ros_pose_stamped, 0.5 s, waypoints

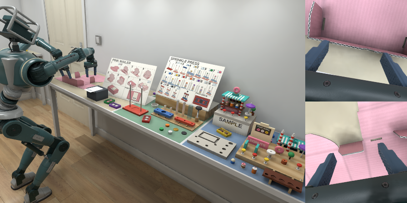R 579 -14 81, 0 0 -100, -100 -7 0, 77. L 411 107 73, 30 2 -95, 7 -100 0, 95. Base. Camera -488 -1514 600, 74 55 -39, 62 -78 7
right_pose: {position: {x: 0.5789, y: -0.0139, z: 0.0809}, orientation: {x: 0.733, y: -0.680, z: 0.001, w: 0.001}}
right_gripper: {position: 0.0769}
left_pose: {position: {x: 0.4113, y: 0.1071, z: 0.0734}, orientation: {x: -0.988, y: -0.033, z: -0.151, w: 0.006}}
left_gripper: {position: 0.0953}
base: {forward: 0.0000, left: 0.0000, turn_left: 0.000}

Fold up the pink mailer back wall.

right_pose: {position: {x: 0.5795, y: -0.0139, z: 0.0371}, orientation: {x: 0.733, y: -0.680, z: 0.003, w: 0.001}}
left_pose: {position: {x: 0.4123, y: 0.1076, z: 0.0601}, orientation: {x: -0.990, y: -0.033, z: -0.138, w: 0.006}}
left_gripper: {position: 0.0956}
base: {forward: -0.0001, left: -0.0001, turn_left: 0.000}
